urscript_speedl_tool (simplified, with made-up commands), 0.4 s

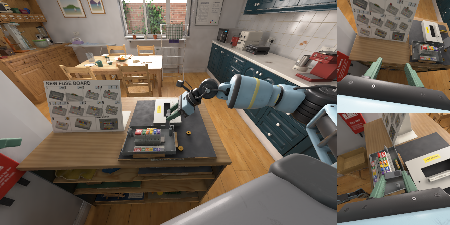R 7 353 408, -71 70 8, 11 -1 99, 44. L -415 231 167, 6 74 66, 100 0 -9, 62. Base. Head -20 40. Camera 532, 0 64 77, 100 0 0

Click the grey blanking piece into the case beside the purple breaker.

right: speedl(in_tool([-0.057, -0.074, 0.105, 0.15, 0.01, -0.17]), a=5)
right: rq_move(177)
left: speedl(in_tool([0.000, 0.000, 0.000, 0.00, 0.00, 0.00]), a=5)
left: rq_move(111)
set_base([0.000, 0.000, 0.000])
set_head([0.00, 0.00])
